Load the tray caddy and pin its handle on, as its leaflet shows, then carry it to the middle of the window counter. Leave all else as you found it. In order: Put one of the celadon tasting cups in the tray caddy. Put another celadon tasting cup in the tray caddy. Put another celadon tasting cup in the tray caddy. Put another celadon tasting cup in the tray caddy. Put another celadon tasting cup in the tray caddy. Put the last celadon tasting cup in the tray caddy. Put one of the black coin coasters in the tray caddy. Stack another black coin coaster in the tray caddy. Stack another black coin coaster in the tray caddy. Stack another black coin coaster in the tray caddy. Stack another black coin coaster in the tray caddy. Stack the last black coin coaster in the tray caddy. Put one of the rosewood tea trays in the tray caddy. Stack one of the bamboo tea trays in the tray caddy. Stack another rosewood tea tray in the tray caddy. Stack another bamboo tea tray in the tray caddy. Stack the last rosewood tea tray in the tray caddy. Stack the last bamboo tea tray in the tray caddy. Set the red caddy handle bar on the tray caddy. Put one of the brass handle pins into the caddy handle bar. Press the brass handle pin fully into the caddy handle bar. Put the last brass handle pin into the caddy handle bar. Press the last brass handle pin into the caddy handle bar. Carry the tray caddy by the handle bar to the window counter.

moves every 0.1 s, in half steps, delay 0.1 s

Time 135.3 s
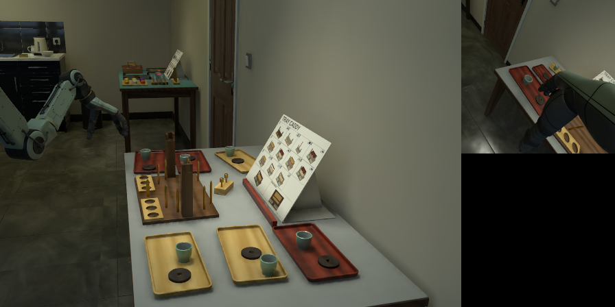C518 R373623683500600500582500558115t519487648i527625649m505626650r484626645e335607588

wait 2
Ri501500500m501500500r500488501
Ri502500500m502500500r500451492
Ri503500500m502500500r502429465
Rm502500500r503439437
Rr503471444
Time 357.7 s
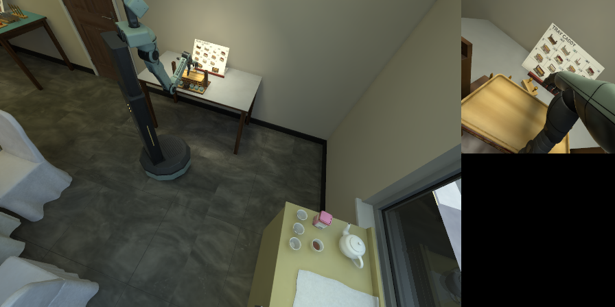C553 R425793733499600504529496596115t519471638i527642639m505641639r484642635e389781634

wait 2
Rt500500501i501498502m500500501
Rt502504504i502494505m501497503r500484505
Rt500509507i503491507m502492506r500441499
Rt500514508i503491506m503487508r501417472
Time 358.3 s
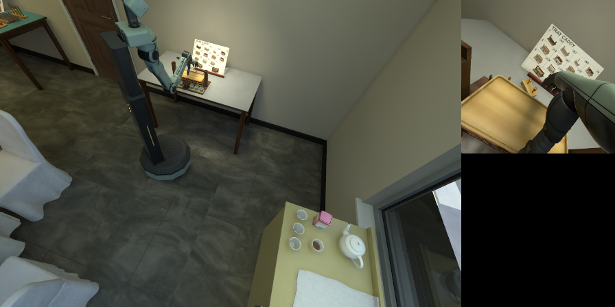C553 R425793733499600504529496596115t520473640i528639642m505640641r484633638e389781634

Rt501513506i502485507m502487507r502428445
Rt501508503i501491504m501491505r502463452
Rt500503501r502490471
Rr501498490
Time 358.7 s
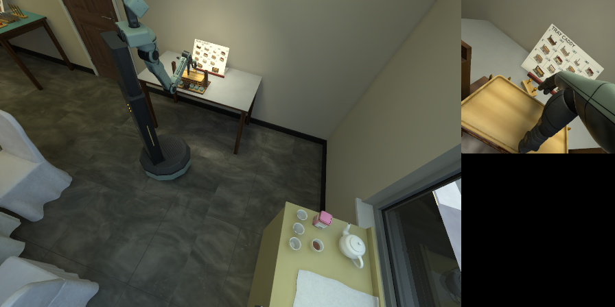C553 R425793733499600504529496596115t521487647i531625649m508626649r486549588e389781634

Rr501500494
Rr500500497
R502498501t500507502i500496501m500499500
R516494514504500499500t500510502i500493501m500496500
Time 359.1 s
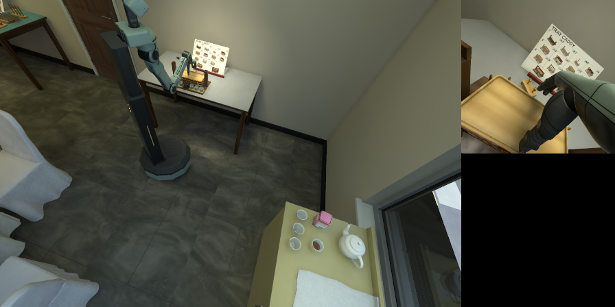C553 R425793733499600504529496596115t520487647i531625649m508625650r487548580e389781634

R534488536508502496500t500513501i500490501m500492500
R555494558510504495500t500512500i500490500m500490500
R573506575513502494500t500510500i500490500m500489500
R581510583515502495500t500510500i500490500m500489500
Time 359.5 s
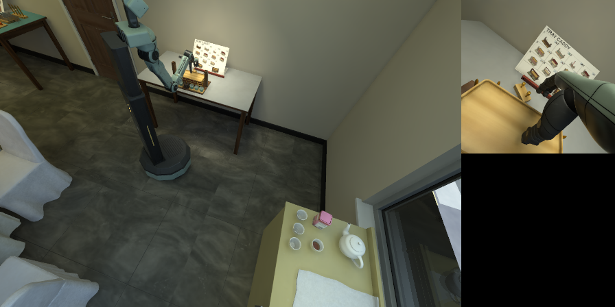C553 R435791743502599510530490595093t520502649i531613650m508616650r486548580e394777641

R582512583515504493500t500510500i500489500m500489500
R582512583517504494500t500511500i500489500m501489500
R581512583517504494500t500511500i500490500m501489500
R574514576515504493500t500510500i500490500m500489500
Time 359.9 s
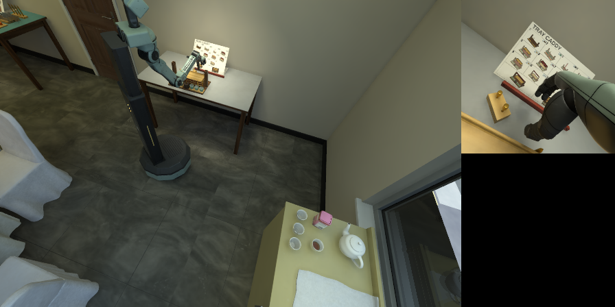C553 R453794762506598520531479593068t520514649i531599650m508603650r486548580e404768652

R566520569515504493500t500509500i500489500m500489500
R550526550513504494500t500508500i500489500m500489500
R530534530508502495500t500509500i500489500m500489500
R514542514t500509500i500494500m500489500
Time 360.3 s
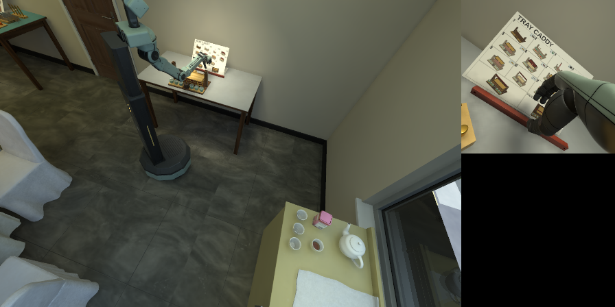C553 R466799776509596528532471590043t520525649i531586650m508589650r486548580e410761659

R506546506t500504500i500494500m500495500
R503544503t500503500m500495500
R500540500t500501499m500499499
R499526497t500508498i499496499m500495499r500500498
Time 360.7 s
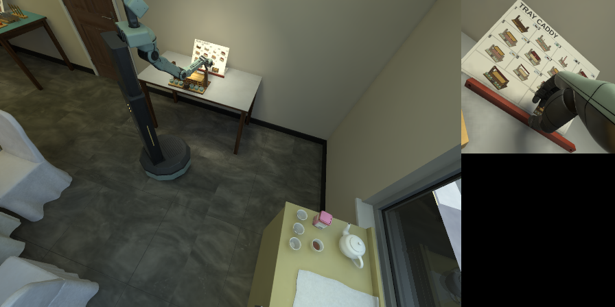C553 R468809778511595529532469590029t520531649i531579650m508580650r486548580e410760660

R498510499502500501500t500502500i500499500m500498500r501500500
R500500500t500502500i500498499m500499500r500500499
Rt500498501i500502500m500501501r500500501
Ri500501500
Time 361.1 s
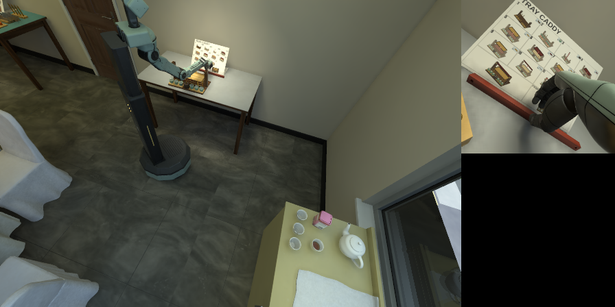C553 R467811777510595530532469589024t520535648i530577650m508578650r487548579e410760660

hold
R497508503
R491528512503500497500
R491544520505500498500
R496544518504502499500
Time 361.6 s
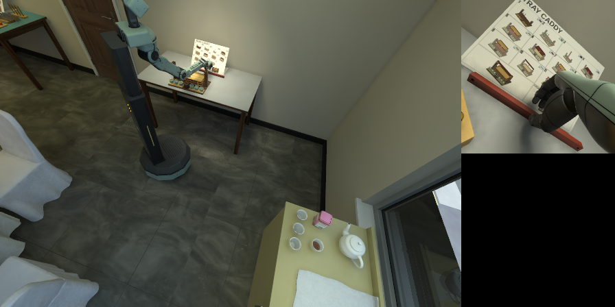C553 R466816779511594531532467589025t520534649i530578650m508579650r487548580e410758661

R502532513
R501516504
hold
hold
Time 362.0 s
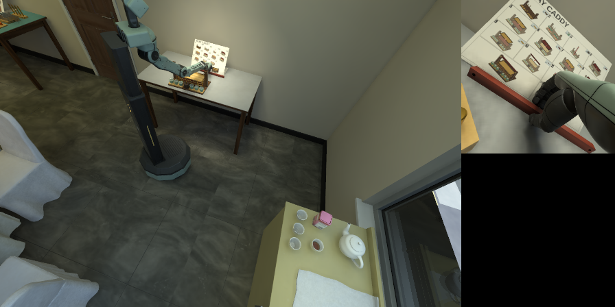C553 R466821781512594532533466588023t520536648i530578650m508579650r487548580e411756664

R499506502t499500501i500498500m500497500
Rt499503501i500495500m500494500
hold
Rt500504500i500495500m500494500
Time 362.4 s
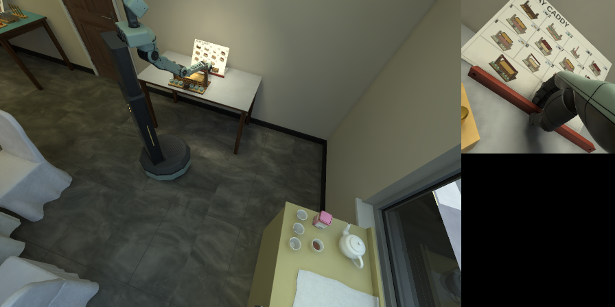C553 R466821782512594532533466588017t519538649i531575650m508575650r487548580e411755664

Rt500499500i500495500m500500499
Rt501507498i500497499m500496498r500500499
Rt502518494i499493497m499491496r500500497
Rt503527490i498489495m499487494r500500496
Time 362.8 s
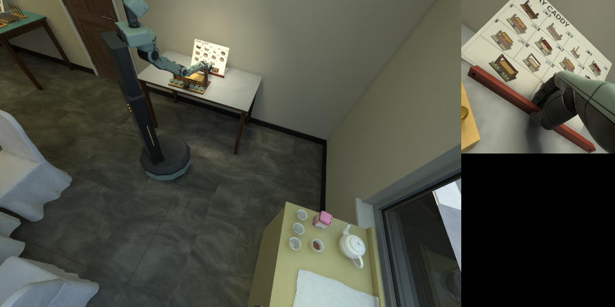C553 R466821782512594532533466588013t520540648i531572650m508573650r487548579e411755664

Rt503527490i498488496
Ri498488496m499487494r500500497
Rr500500497
Rr500500497
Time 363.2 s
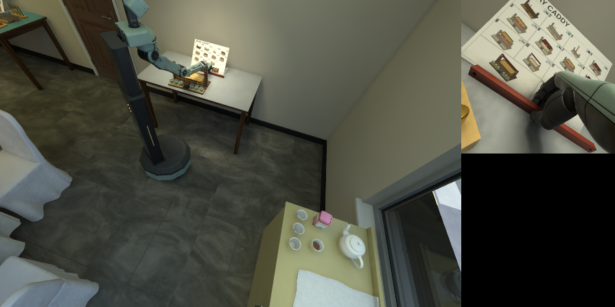C553 R466821782512594532532466588011t519542648i531572649m508572649r487549575e411756664

Rm499488495r500501497
R498496499r500501497
R497476497
R493456491r500501497
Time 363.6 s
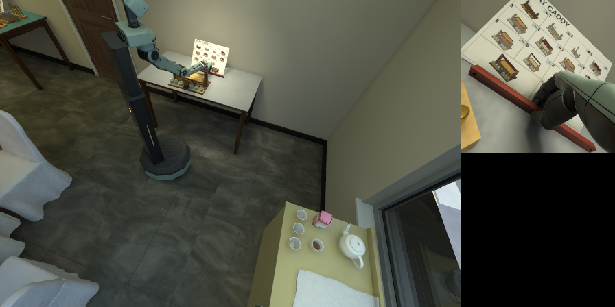C553 R466820781512594532533466588011t519542648i531571649m508571649r487549571e410757663

R480452478500498500500
R472458466
R471462464r500501498
R466460460
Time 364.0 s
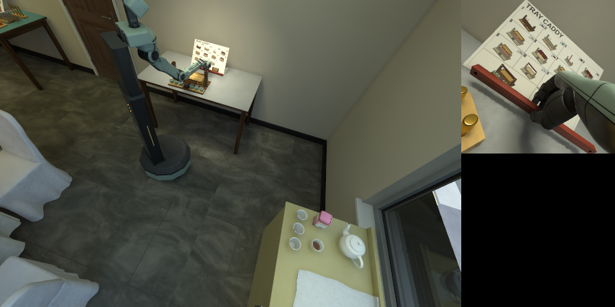C553 R462810776512594532532466588011t519542648i531571649m507571649r487550569e405766654

R459456455500498500500
R456450450
R454444445
R450440439500498500500
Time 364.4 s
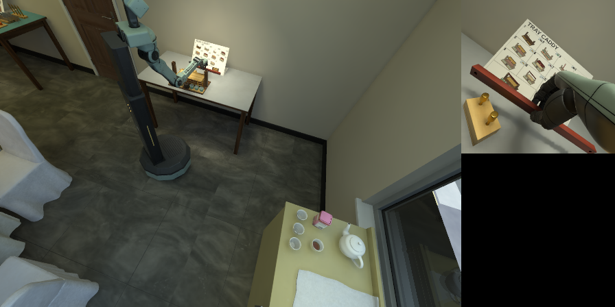C553 R453800766512594533531465588010t519542648i531571649m507571649r487551567e398775644

R445438435
R440434431
R437428428499498502500
R436426425
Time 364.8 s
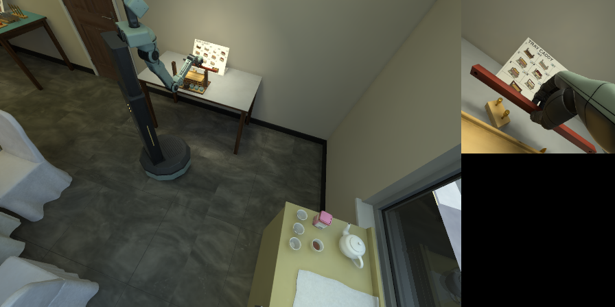C553 R440785751512593534530464588010t520542648i531571649m507571649r487551567e390781634

R436426425500498500500
R436426425
R439434429497496501500
R450458444
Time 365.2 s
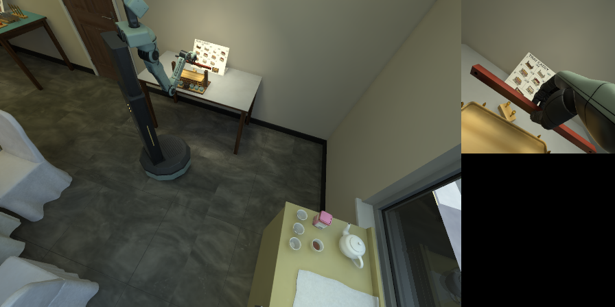C553 R426769734512593535529463588010t520541648i531571649m507571649r487551567e385784628

R464486459
R482514481
R496528494
R500520500
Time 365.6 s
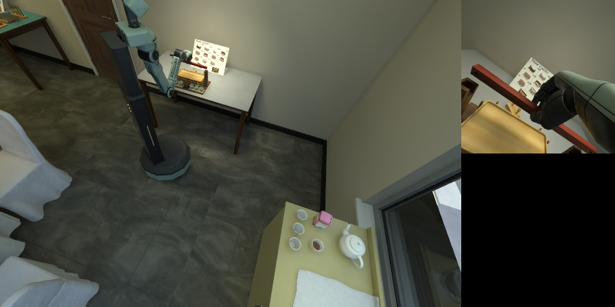C553 R419768727511593534529464589010t520541648i531571649m507571649r487551567e382786623

hold
hold
R501500496505496498500t502526490m500490496r500501500
R500500494508494496500
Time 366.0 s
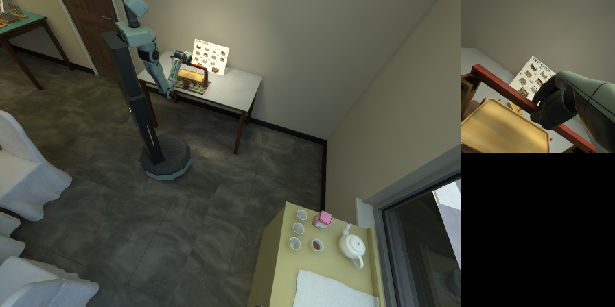C553 R419769727511593535528463589010t520541648i531571649m507571649r487551567e382786621

R499504496505496498500
R501510498
R500514500
R500510500
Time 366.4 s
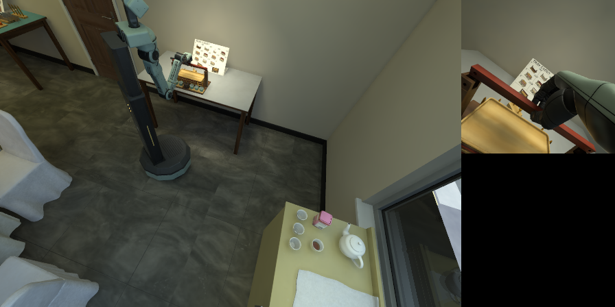C553 R419771726511592538525460588011t519542648i531571649m508571649r487552567e381787618

R496506501
R494502500
R494502500
hold
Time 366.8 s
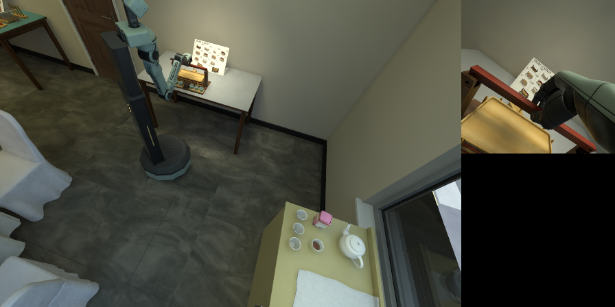C553 R418772726512592538525460588011t519542648i531571649m508571649r487552567e380787617

R499500496
R498500493
R498502493
R500502494496500501500
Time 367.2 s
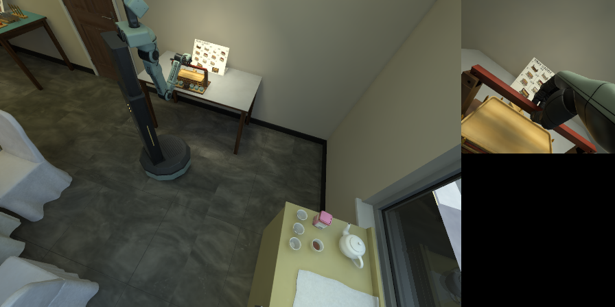C553 R418773725512592538525460588010t519542648i531571649m508571649r487552567e380787616

R501502498490500503500
R501504503488500504500
R503506503483498505500
R504508506479498505500
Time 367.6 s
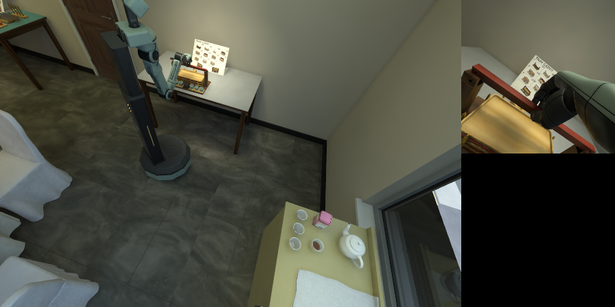C553 R418774726509594532526467591010t520543648i531572650m508572650r487552567e382786622

R504512508481500506500i498487495
R502514505485500505500
R501512503
R500512500
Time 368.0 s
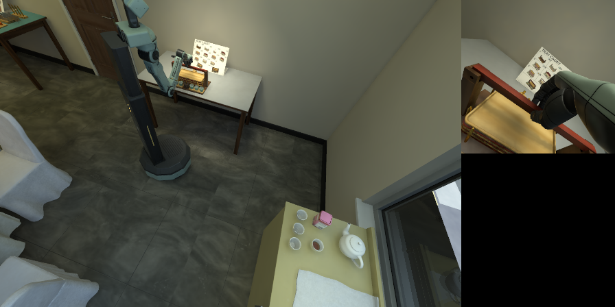C553 R419777726505598520527480594010t520542648i531572649m508572650r487552567e385784627

R500508500
hold
R500502500
hold
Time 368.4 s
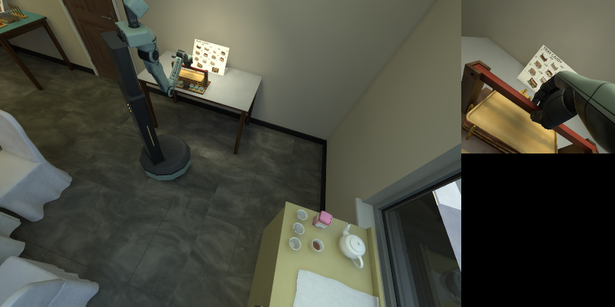C553 R419778726506598520527480594010t520542648i531572649m508572650r487552567e384784626

hold
Rt500513496i499493498m500494498
Rt500499500i500499500m500499500
Ri500501500m500501500
hold
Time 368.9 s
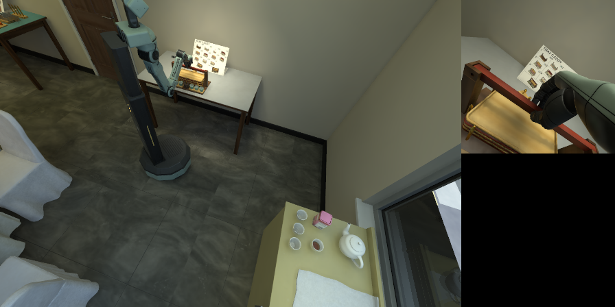C553 R419778726506598520527480594013t520541648i531573650m508573650r487552567e384784626

R500502500t500500499i500501500m500501500
Rt500499500i500501500m500501500
Rt500495500i500505500m500505500r500500501
Rt500492500i500507499m500506499r500498505
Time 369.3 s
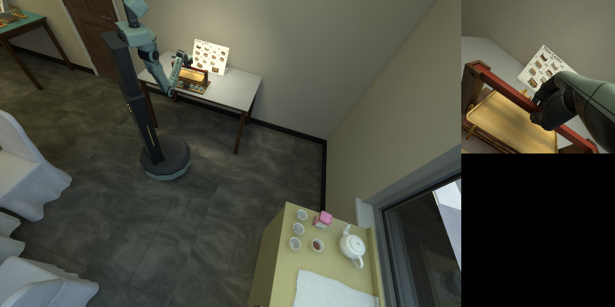C553 R419778726506598520526480594017t519539648i531575650m508575650r487552567e384785626

Rt500494501i500505500m500504500r500498506
Ri500501500r500499506
R502482505498504499500r500499507
R505454515497510501500i500498500r500499506
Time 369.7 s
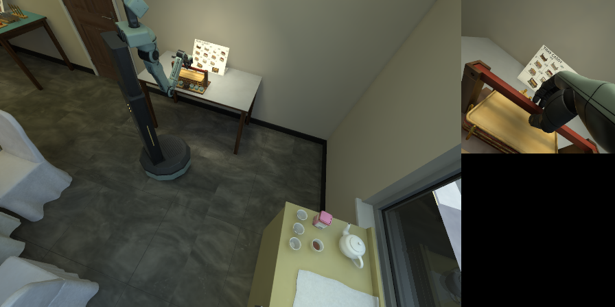C553 R419777727506598519528480594027t519533649i531580650m508579650r487550575e385784628

R506442519497510501500r500498505
R506448517497508501500
R505464510499506502500
hold
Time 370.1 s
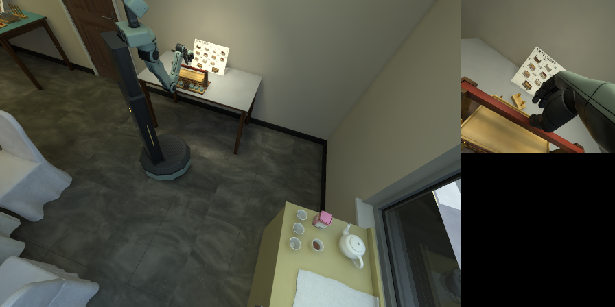C553 R420766730506598517534482592026t519533649i531578650m508579650r487548580e389780638

R500496500
hold
hold
Rt500499500i500503501m500499499
Rt500490502i498514503m499490493
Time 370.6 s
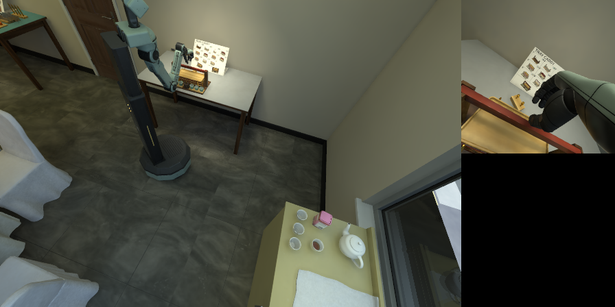C553 R420766730506598517534482592027t519533649i531579650m508579650r487548580e389780639

Rt500473502i497530503m498475472
Rt500463500i493535500m499474452
Rt501467497i491531496m500485455
Rt501477496i493518495m501499470
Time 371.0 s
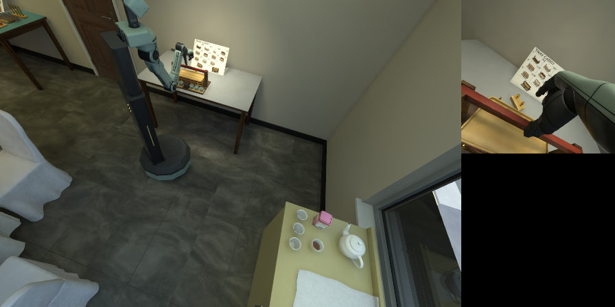C553 R420766730506598517534482592066t519498650i524616651m507551604r487548580e389780639

Rt500489497i495509497m501501487
Rm501500494
Rm500499497
Rt500499500m500500498
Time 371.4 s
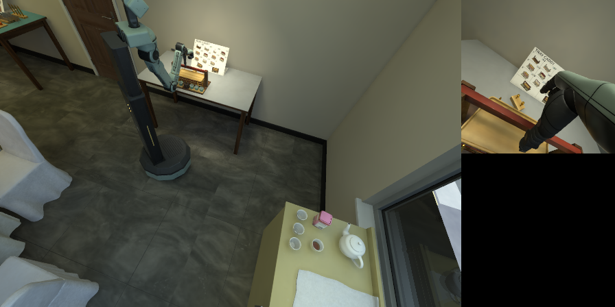C553 R420766730506598518534482592082t519487647i519625648m508552590r487548580e389780639

Rt500504501i500499500
R505492510497508501500t500509501i500496501
R511484528497516503500t500512501i500493501
R521500554494530504500t500512500i500493500
R530524577491544507500t500511500i500493499
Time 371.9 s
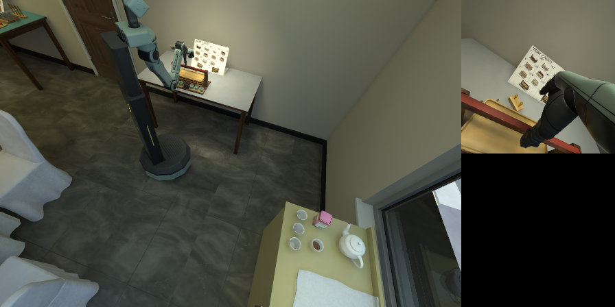C553 R422764734505599515543484589067t520497649i520615651m508553589r487548580e389776646

R533534584489548507500t500511500
R533534580492546505500t500511500i500494499
R529536572492544504500t500512500i500493500
R525542565494538504500t500511500i500490500
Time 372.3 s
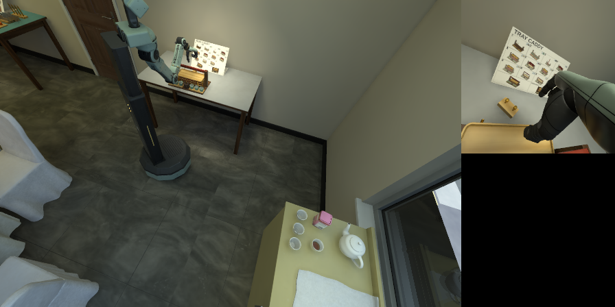C553 R429772752503600505572494569050t520511649i520608650m508553589r487548580e389767661

R521550559494534504500t500510500i500489500
R519560547495528502500t500509500i500489500
R513570535497520501500t500508500i500489500
R508578520500512500500t500508500i500489500
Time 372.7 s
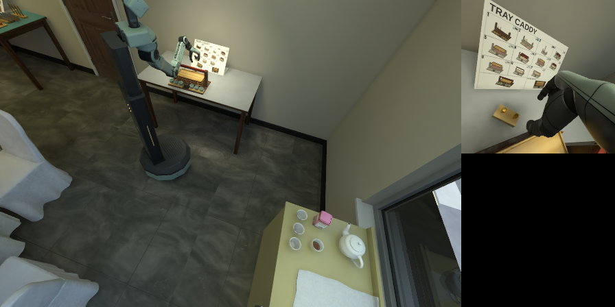C553 R434784763500600499586501550031t520523649i520594650m508553589r487548580e390760669

R504580508503506499500t500509500i500489500
R502572501t500507500i501489500
R501558498t501505499i501493499m500500499r500500499
R501538498t500499500i500499500m500500501r500501500
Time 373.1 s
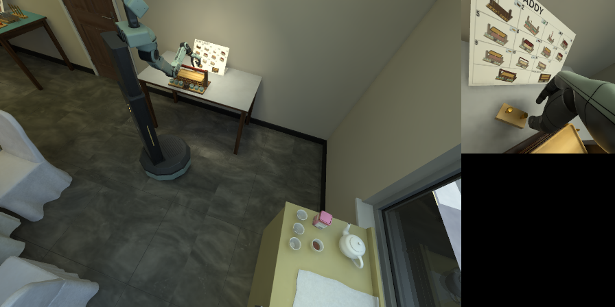C553 R435800765500600499588500547015t519532649i520581650m508552589r487548580e389762666

Rt500501500i500499500
R500502500t500506499i500493499m500500499r500500499
Rt501517495i502482495m500499496r500500496
Rt500501500i500499500m500501500r500499500
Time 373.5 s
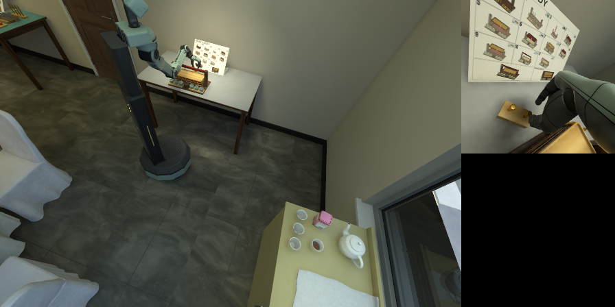C553 R435803765500600500588500547009t520536648i521576649m508552589r487549579e389763666

Rt499495502i499506502m500500502r500500502
R498504499t499490503
R498522499m500500501
R496540499
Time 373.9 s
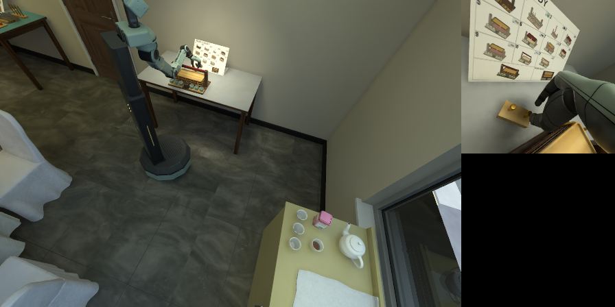C553 R434804765500600500588500547011t519534649i521578650m508552590r487548580e389763665

R498538499
R500528500
R500512500
hold
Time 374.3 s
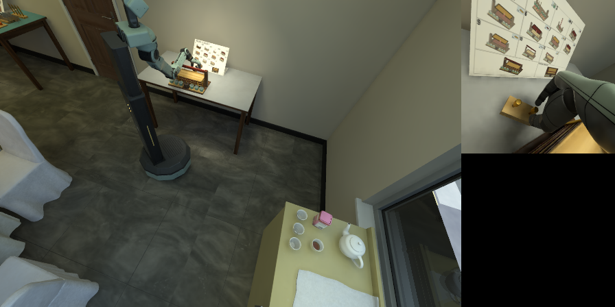C553 R434812765500600499588500547013t519534649i520578650m508553590r487549580e388764664

hold
R500500500t500503500i500497500
Rt500506500i500494500
Ri501494500
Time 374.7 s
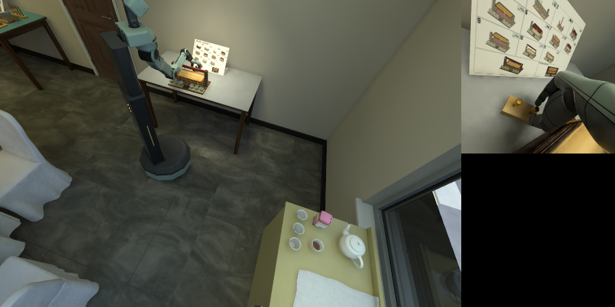C553 R434812765500600500588500547009t519536649i521576651m508553590r487549580e388764664

Rt500505500i501493500
Rt500504500i501494500
Rt500504500i501494500
Rt500503499i500496499m500500499
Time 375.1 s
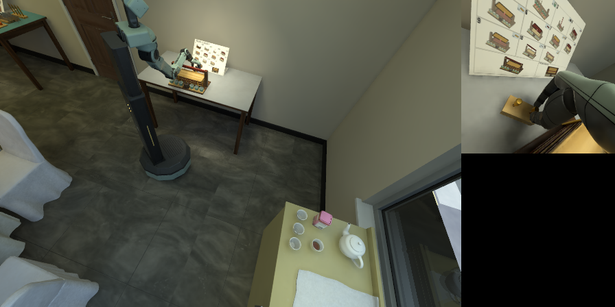C553 R434811765500600500588500547002t519540649i521570651m508553590r487549580e388764664

Rt501508498i501492497m500500497r500500497
Rt501512496i502488495m500499496r500500496
Rt501513496i502487495m500500496
Rt501514496i502487496m500500496r500500496
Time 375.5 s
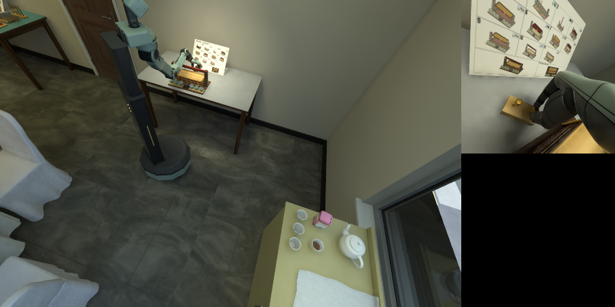C553 R434812765500600500588500547001t519541649i522569650m508552586r487549576e388764664

Rt502514496m500500496
Rm500500496r500500497
Rt502513496i502486495m500500496r500501497
hold
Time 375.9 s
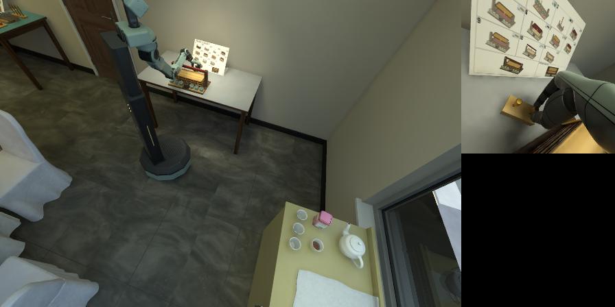C553 R434811765500600500588500547001t519541649i521569651m508553581r487549573e388764664

R500492500m500500496r500501497
R500458500
R499422497503500499500m500500497r500501497
R496394494508506495500m500501498
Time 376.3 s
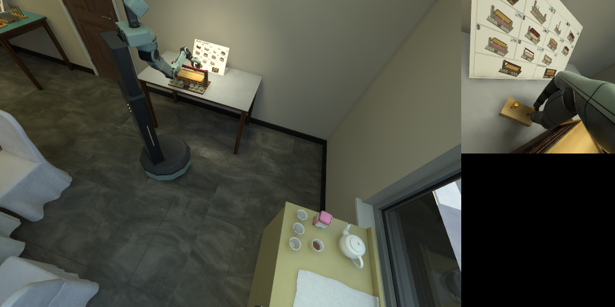C553 R434802765501600501588499547001t519541649i521569650m508553577r487550569e388764665

R490390486515514488500
R481408476526524480500m500501499r500501499
R475432470537530475500
R470448459542530473500
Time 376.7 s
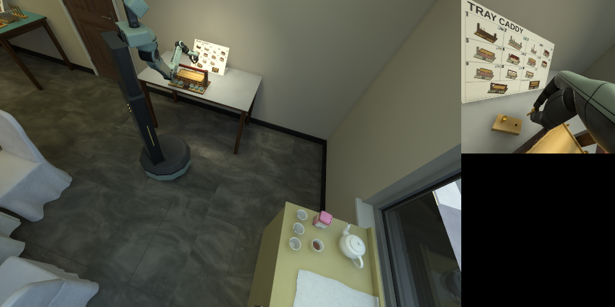C553 R431782761516597520593479529001t519541649i521569650m508554576r487551568e382769659

R469456450543530469500
R465460438545528470500
R460464430547524470500
R454468422548518467500
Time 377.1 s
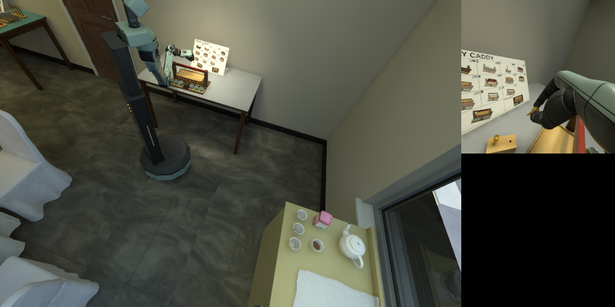C553 R424772749542579545589454498001t519541649i522569650m508554576r487552568e372780642

R448474415547512464500
R440482412545504463500
R435490415543498463500
R427500420537488462500
